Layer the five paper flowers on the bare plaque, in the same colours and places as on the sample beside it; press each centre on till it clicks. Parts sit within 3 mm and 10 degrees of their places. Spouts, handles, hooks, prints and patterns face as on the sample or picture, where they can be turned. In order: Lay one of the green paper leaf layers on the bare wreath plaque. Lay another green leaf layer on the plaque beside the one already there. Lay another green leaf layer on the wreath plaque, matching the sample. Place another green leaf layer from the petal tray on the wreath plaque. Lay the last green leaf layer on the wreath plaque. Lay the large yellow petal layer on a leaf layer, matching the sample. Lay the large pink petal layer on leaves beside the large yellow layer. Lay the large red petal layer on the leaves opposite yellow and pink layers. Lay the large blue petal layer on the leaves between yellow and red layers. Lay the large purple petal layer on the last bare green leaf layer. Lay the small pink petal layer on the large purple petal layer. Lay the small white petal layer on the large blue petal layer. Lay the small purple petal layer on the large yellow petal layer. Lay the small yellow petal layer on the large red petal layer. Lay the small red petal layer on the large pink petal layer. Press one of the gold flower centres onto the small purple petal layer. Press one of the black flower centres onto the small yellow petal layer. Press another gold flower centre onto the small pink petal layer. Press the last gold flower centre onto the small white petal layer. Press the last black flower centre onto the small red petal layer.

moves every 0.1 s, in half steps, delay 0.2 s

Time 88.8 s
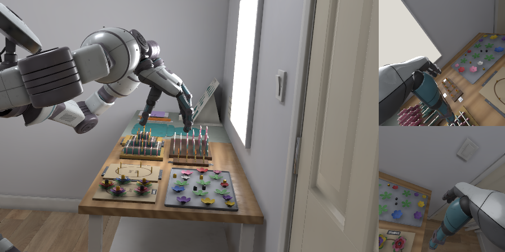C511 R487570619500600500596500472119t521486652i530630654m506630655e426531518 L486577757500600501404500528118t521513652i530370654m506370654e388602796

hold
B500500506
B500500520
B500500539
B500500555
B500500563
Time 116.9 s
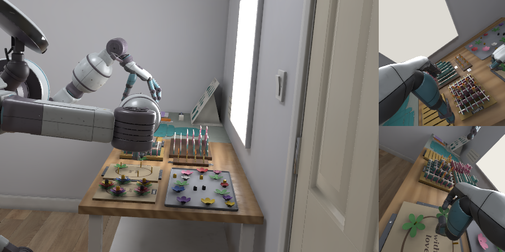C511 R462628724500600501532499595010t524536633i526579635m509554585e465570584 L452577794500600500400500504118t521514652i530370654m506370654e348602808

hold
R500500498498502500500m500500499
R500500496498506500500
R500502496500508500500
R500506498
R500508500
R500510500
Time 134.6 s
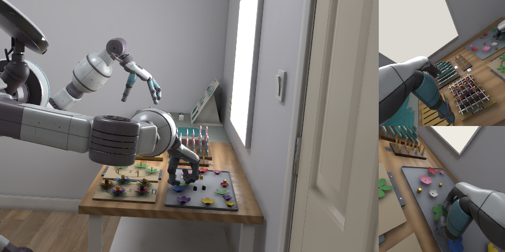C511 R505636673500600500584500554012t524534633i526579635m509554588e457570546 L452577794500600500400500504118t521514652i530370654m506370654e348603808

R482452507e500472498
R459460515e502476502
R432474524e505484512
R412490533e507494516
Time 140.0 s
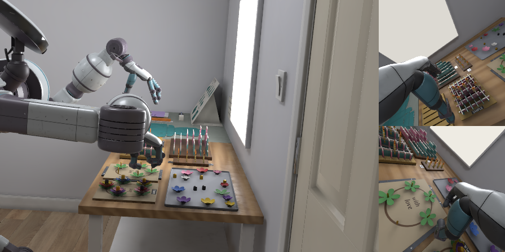C511 R473626685500600500583500556024t524527634i525589635m509554592e461564555 L452577794500600500400500504118t521514652i530370654m506370654e348603808

R609498453500498500500e485498459
R607500453e486500465
R607500453502498498500e488500471
R605502452502498498500e491502479
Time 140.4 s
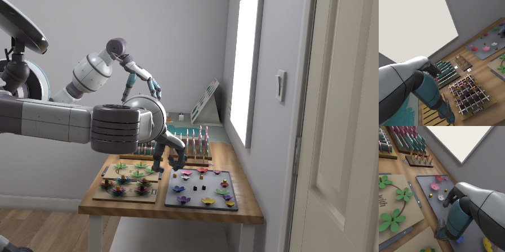C511 R494625675499600500582501557024t524527634i525589635m509554592e458563546 L452577794500600500400500504118t521514652i530370654m506370654e348603808

R607500453e493502484
R607500455500498500500e497504492
R607500455e498504496
R601502456500498498500e500506500
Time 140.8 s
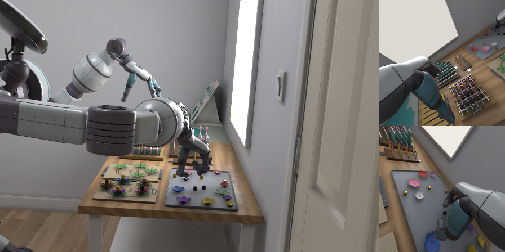C511 R515626666500600500582500558024t524527634i525589635m509554592e456563542 L452577794500600501400500504118t521514652i530370654m506370654e348603808

R589506459e502508504
R568512468e502510504
R545518481
R527520490
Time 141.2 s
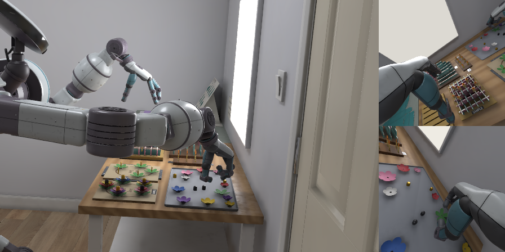C511 R535626657499600500581501559024t524527634i525589635m509554592e456564542 L452577794500600501400500504118t521514652i530370654m506370654e348602808

R512518497
R504514498
R500508502500498500500
R500504500
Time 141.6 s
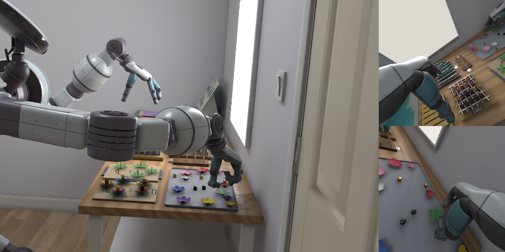C511 R540630655500600500581500559024t524527634i525589635m509554592e456566543 L452577794500600501400500504118t521514652i530370654m506370654e348603808

hold
hold
hold
R498504502
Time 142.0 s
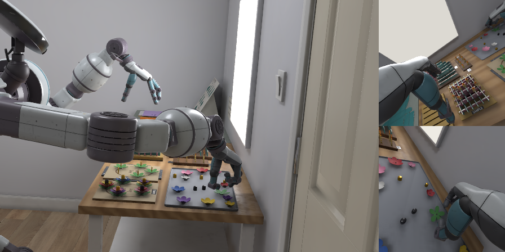C511 R540631655500600500580500560024t524527634i525589635m509554592e456567543 L452577794500600500400500504118t521514652i530370654m506370654e348603808

R498510502
R498520502
R500522500
R500520500
R500512500
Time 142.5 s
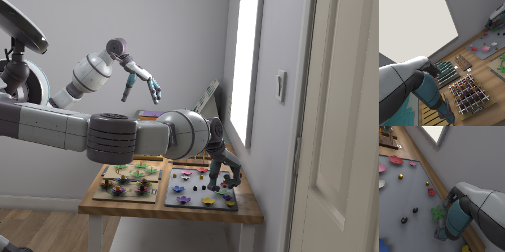C511 R539634655500600500580500560024t524527634i525589635m509554592e456568543 L452577794500600500400500504118t521514652i530370654m506370654e348603808

R500506500
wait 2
Rt500504500i500496500
Rt500506500i501495500
Ri501495500
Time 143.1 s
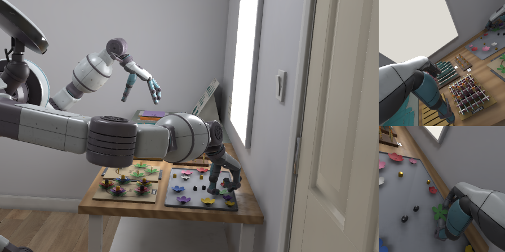C511 R539636655500600500580500560024t524527634i525589635m509554592e456570543 L452577794500600500400500504118t521514652i530370654m506370654e348603808

Ri501495500
Ri500495500
Rt500501499
Rt500502499
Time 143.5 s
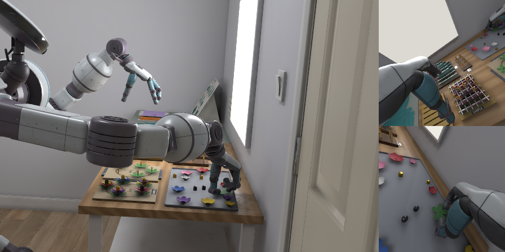C511 R539636655500600500580500560015t524532634i526583635m509554592e456570543 L452577794500600500400500504118t521514652i530370654m506370654e348603808

Rt500504500
Rt500499500i500499500
Rt500500499i500498499m500500498
Rt500500499m500500497
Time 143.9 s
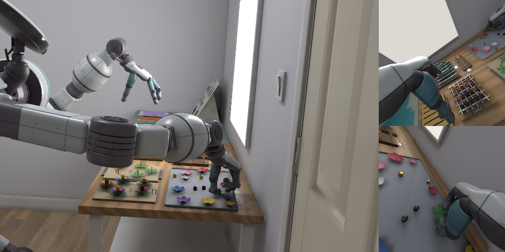C511 R539636655500600500580500560012t524535633i526580635m509554592e456570543 L452577794500600500400500504118t521514652i530370654m506370654e348603808

Rm500500497
Rm500500498
hold
hold
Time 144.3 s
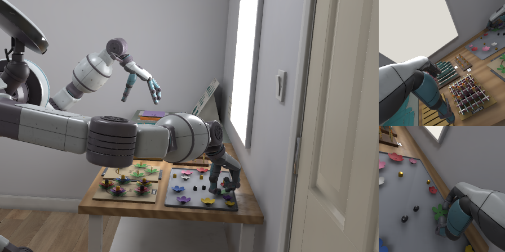C511 R539636655500600500580500560012t524534633i526579635m509554589e456570543 L452577794500600500400500504118t521514652i530370654m506370654e348603808

R500486500
R498470500e500478498
R492452503e498468494
R481448509
R457460519
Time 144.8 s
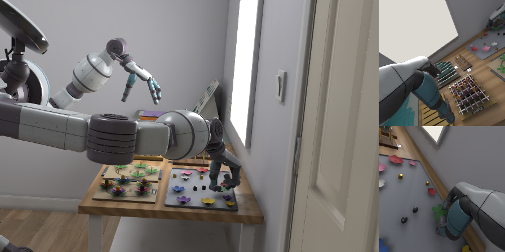C511 R539632655500600500580500559012t524534633i526579635m509554589e456568543 L453577794500600500400500504118t521514652i530370654m506370654e348603808

R432476528500502500500
R410490536e497486492
R399496540e498488496
R397500544e500492500
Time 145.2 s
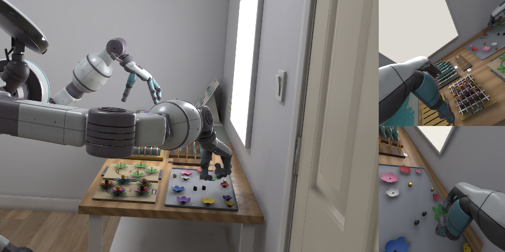C511 R529625659500600500581500559012t524534633i526579635m509554589e456564541 L453577794500600500400500504118t521514652i530370654m506370654e348603808

R395502544e502498504
R397502544500502502500e505498512
R395500544e507498516
R395502544e510498527
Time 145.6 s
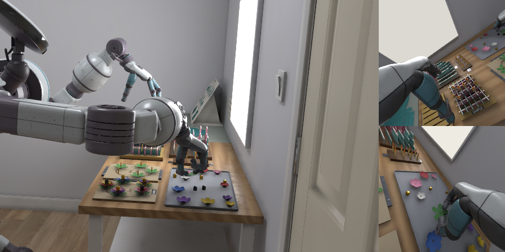C511 R508625668501600500581499559012t524534633i526579635m509554589e455562541 L452577794500600500400500504118t521514652i530370654m506370654e348602808

R395500546e512498531
R397502544e514500537
R397500544500500500500e514500539
R397500544500502500500e517502551
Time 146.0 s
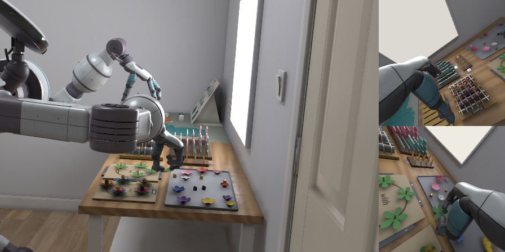C511 R487625677500600501582500558012t524534633i526579635m509554589e457562545 L452577794500600500400500504118t521514652i530370654m506370654e348603808

R395500544e516502557
R395502544e518502563
R399498544e518500565
R407504538498500502500e516506569
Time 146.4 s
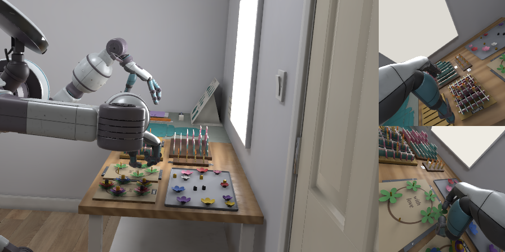C511 R466625686501600501582499557012t524534633i526579635m509554589e460563554 L452577794500600500400500504118t521514652i530370654m506370654e348603808

R424504533e512504563
R444508525e509506545
R463514514e504510532
R482512507
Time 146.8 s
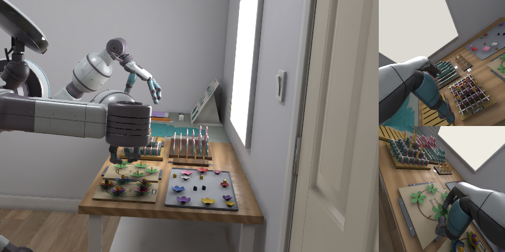C511 R449625693500600500582500557012t524534633i526579635m509554589e463563567 L452577794500600501400500504118t521514652i530370654m506370654e348602808

R494510502
R500506500500502500500
hold
R500502502500500500500
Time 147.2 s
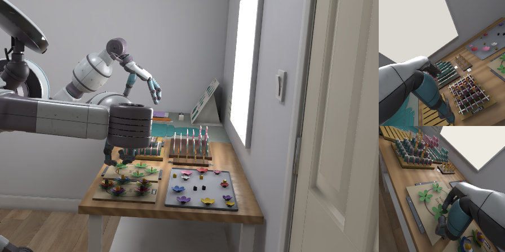C511 R445628695500600500582500557012t524534633i526579635m509554589e464565571 L452577794500600501400500504118t521514652i530370654m506370654e348602808

hold
R500500500
hold
hold
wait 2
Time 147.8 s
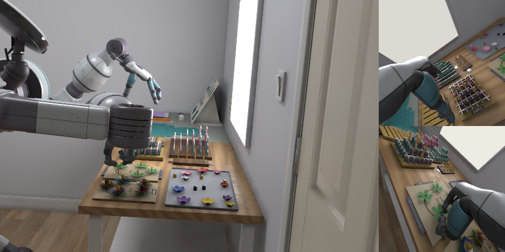C511 R445628695500600500583500556012t524534633i526579635m509554589e464565571 L452577794500600500400500504118t521514652i530370654m506370654e348602808

R502500498500502500500
R502502498
R502504498
R500508500
R500510500
R500512500
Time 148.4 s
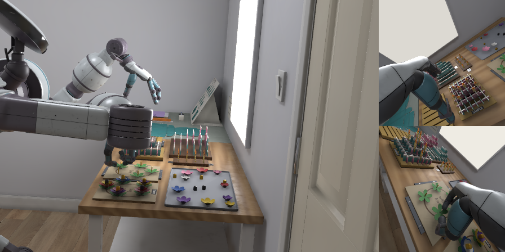C511 R446628695500600500583500556012t524534633i526579635m509554589e464566571 L452577794500600500400500504118t521514652i530370654m506370654e348602808

R500512500
R500512500
R500512500
R500512500
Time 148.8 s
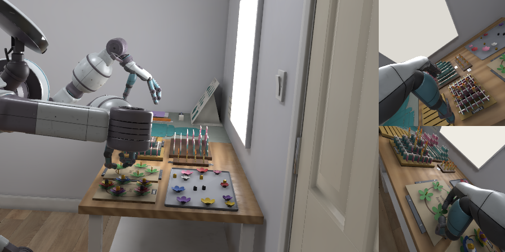C511 R446631695500600500583500556012t524534633i526579635m509554589e464567571 L452577794500600500400500504118t521514652i530370654m506370654e348602808

R500512500
R500512500
R500512500e500502502
R500508500e500500502
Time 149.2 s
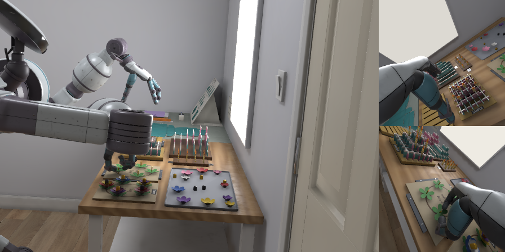C511 R446633695500600500583500556012t524534633i526579635m509554589e464569571 L452577794500600500400500504118t521514652i530370654m506370654e348602808

Re500498500
hold
hold
hold
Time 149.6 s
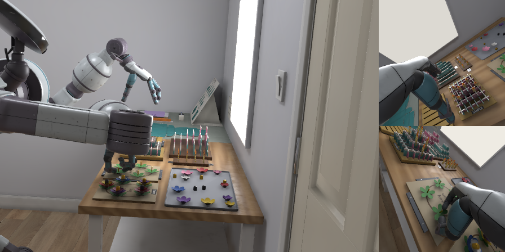C511 R446635695500600500583500556012t524534633i526579635m509554589e464569571 L452577794500600500400500504118t521514652i530370654m506370654e348602808

Rt500499500i500499500
Rt500495501i499505500m500500501
Rt500493501i499511500m500500503
Rt500491500i499512500m500500504
Ri499508500
hold
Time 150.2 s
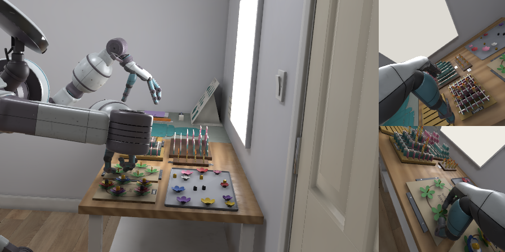C511 R446635695500600500583500556018t524530634i525584635m509554590e464569571 L452577794500600500400500504118t521514652i530370654m506370654e348602808

hold
hold
R500494500
R500482500
R502470496
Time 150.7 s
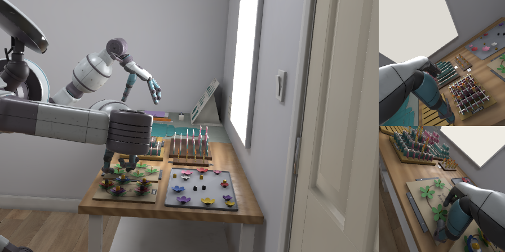C511 R446635695500600500583500556028t524524633i525592635m509554593e464569571 L452577794500600500400500504118t521514652i530370654m506370654e348602808

R508460493500498500500
R525464478500496500500e494470464
R549474459500492500500e488474429
R570486442500490500500e480482405
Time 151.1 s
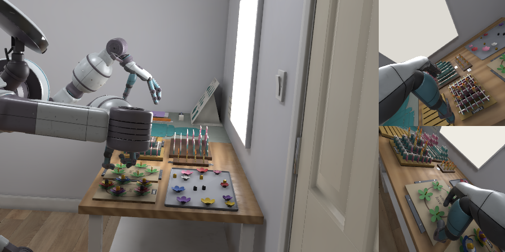C511 R446629694500600500583500556028t524524633i525592635m509554593e464567570 L452577794500600500400500504118t521514652i530370654m506370654e348602808

R582494431500488502500e471492394
R587498427502486500500e465494394
R587500425502486500500e462496399
R587500427500486500500e462496405
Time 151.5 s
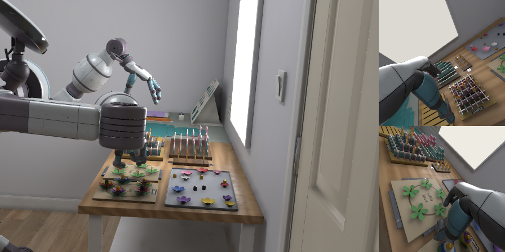C511 R458626684500600500579500561028t524524633i525592635m509554593e460562554 L453577794500600500400500504118t521514652i530370654m506370654e348602808

R589498427500486500500e461494417
R589500427500486500500e463494426
R589502425500486500500e464496434
R589500427500486500500e467496444
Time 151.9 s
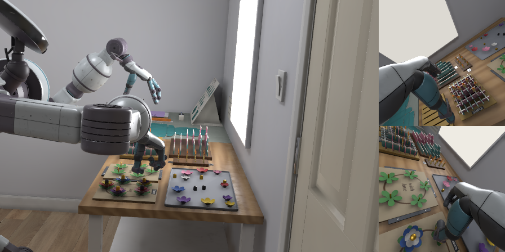C511 R476625669500600500572500569028t524524633i525592635m509554593e453561535 L452577794500600500400500504118t521514652i530370654m506370654e348602808

R589500427500486500500e471496454
R587500427500486500500e474500460
R589500425500488500500e476502464
R587502425500488500500e480506471
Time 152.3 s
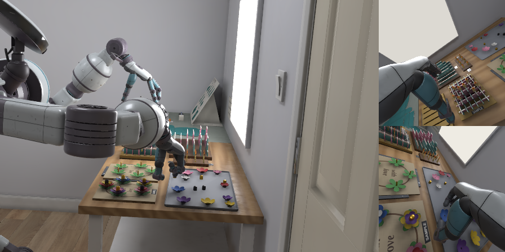C511 R494626654500600500565500576028t524524633i525592635m509554593e446560523 L452577794500600500400500504118t521514652i530370654m506370654e348603808

R589500427500486500500e485508479
R582502431500486500500e491512487
R574506438500488500500e495516492
R557510453500492498500e498516498
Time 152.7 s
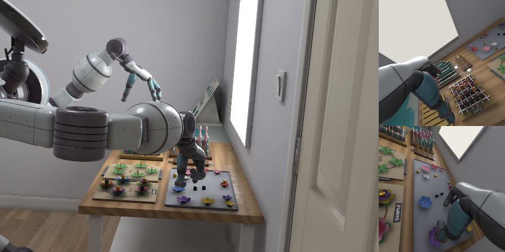C511 R511626639500600500557500582028t524524633i525592635m509554593e442561518 L452577794500600500400500504118t521514652i530370654m506370654e348603808

R538520468500494500500e500516500
R521520483
R510522493
R504514498
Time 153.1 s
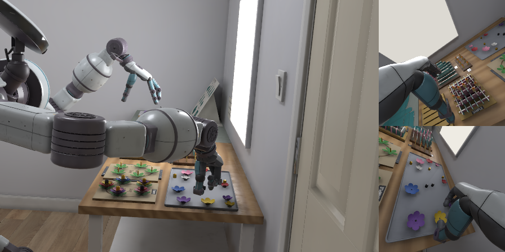C511 R524628628500600500552500586028t524524633i525592635m509554593e441565517 L453577794500600501400500504118t521514652i530370654m506370654e348602808

R500508500
hold
hold
R500502500
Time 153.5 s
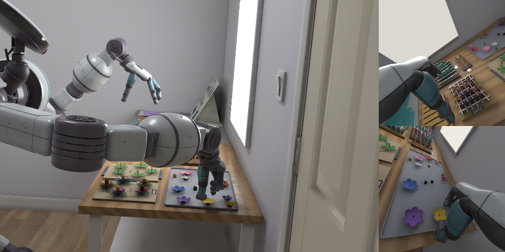C511 R525631627500600500551500586028t524524633i525592635m509554593e442566517 L452577794500600500400500504118t521514652i530370654m506370654e348603808

hold
hold
R500504500500498500500
R502508502
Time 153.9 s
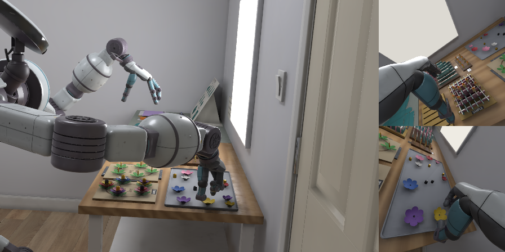C511 R525631627500600500551500586028t524524633i525592635m509554593e442566517 L452577794500600500400500504118t521514652i530370654m506370654e348603808

R502516502500498500500
R502518502
R500516500
R500510498
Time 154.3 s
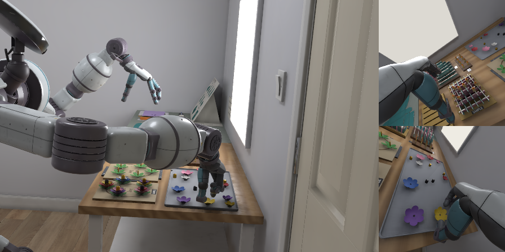C511 R525633628500600500550500586028t524524633i525592635m509554593e442567518 L452577794500600500400500504118t521514652i530370654m506370654e348603808

hold
hold
hold
Rt500502500i500498500
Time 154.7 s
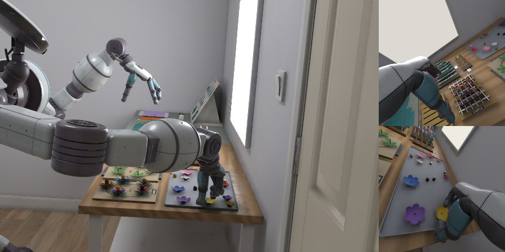C511 R525635627500600500550500586028t524524633i525592635m509554593e442569518 L452577794500600500400500504118t521514652i530370654m506370654e348603808

Rt500505500i501495500
hold
Rt500505500i501495500
Ri500496500
Rt500498500i500499500
Rt500499499i500499499m500500498
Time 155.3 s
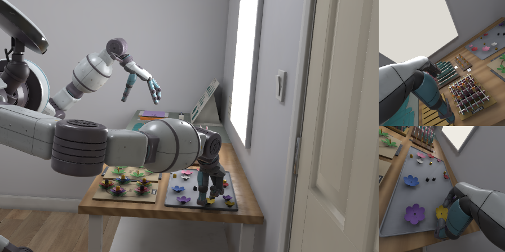C511 R525635627500600500550500586021t524528633i525587635m509554593e442569518 L452577794500600500400500504118t521514652i530370654m506370654e348603808

Rm500500496
Rt500502500i500498500
Ri500498500m500500496
R500498500m500500497
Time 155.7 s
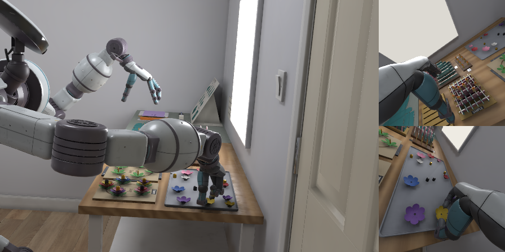C511 R525635627500600500550500586021t524528633i525585635m509554591e442569518 L452577794500600500400500504118t521514652i530370654m506370654e348603808

R500486500m500500497
R500470502
R494452506e500472498
R483448515500502498500
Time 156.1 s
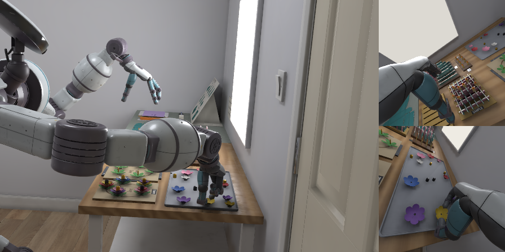C511 R525634627500600500550500586019t524529633i525585635m509554586e442569518 L452577794500600500400500504118t521514652i530370654m506370654e348603808

R462458532500508500500
R441474550500512500500
R422490565500514500500e504474506
R413496573500514500500
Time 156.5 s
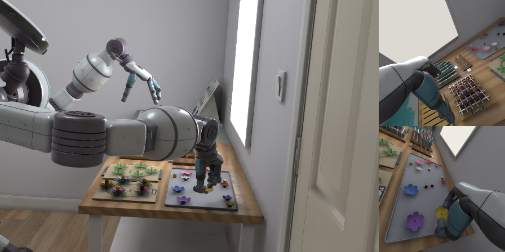C511 R522625630500600500552500585019t524529633i525585635m509554586e442563517 L452577794500600500400500504118t521514652i530370654m506370654e348603808

R409500575500516500500
R409502575500518500500
R411500575500518500500e524490536
R411500577500516502500e529490546
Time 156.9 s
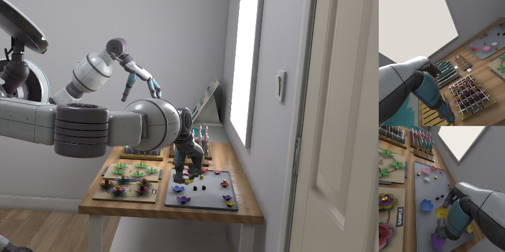C511 R505624644501600500561500579019t524529633i525585635m509554586e443559519 L452577794500600500400500504118t521514652i530370654m506370654e348602808

R409500577500516502500e533496554
R409500577500516502500e534502558
R409500575500516500500e538504570
R411500575500516500500e539502581
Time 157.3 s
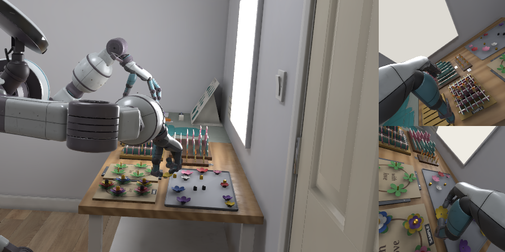C511 R487624660500600500570500571019t524529633i525585635m509554586e448558527 L452577794500600501400500504118t521514652i530370654m506370654e348602808

R409502575500516500500e539504587
R411500575500516500500e538502599
R409500575500516500500e537502609
R411502575500516500500e535504614
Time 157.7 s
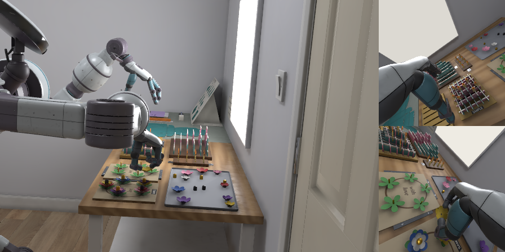C511 R469624675500600500578500563019t524529633i525585635m509554586e456559542 L453577794500600501400500504118t521514652i530370654m506370654e348602808

R422502567500514500500e527502610
R432504558498512500500
R451508541498510500500
R468510526
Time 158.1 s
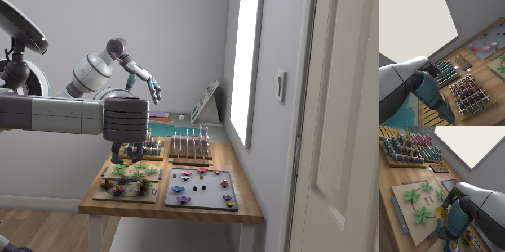C511 R451624690500600501584499554019t524529633i525585635m509554586e463559564 L453577794500600501400500504118t521514652i530370654m506370654e348602808

R485512511
R494510504
R500508500
R500504500
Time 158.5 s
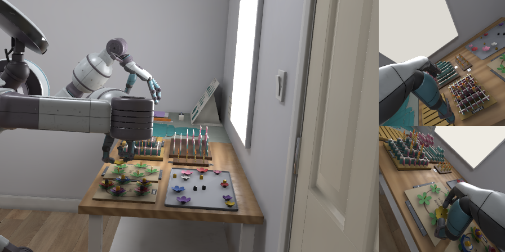C511 R444626696501600500587500550019t524529633i525585635m509554586e465561576 L452577794500600501400500504118t521514652i530370654m506370654e348602808

R500502500500502500500
hold
hold
hold
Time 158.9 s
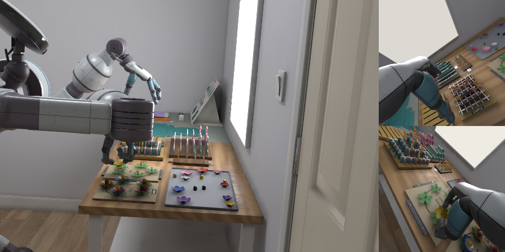C511 R444627696500600500587500550019t524529633i525585635m509554586e465562576 L452577794500600501400500504118t521514652i530370654m506370654e348603808

hold
R502500502500502500500
R502502502500504500500
R500504502
R500508500
R500510500
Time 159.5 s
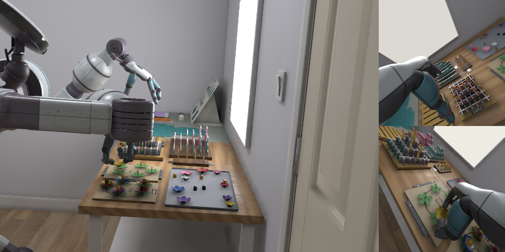C511 R444627696500600500588500548019t524529633i525585635m509554586e465562577 L452577794500600501400500504118t521514652i530370654m506370654e348603808

R500510500
R500510500
R500510500e500502498
R500512500e500502498
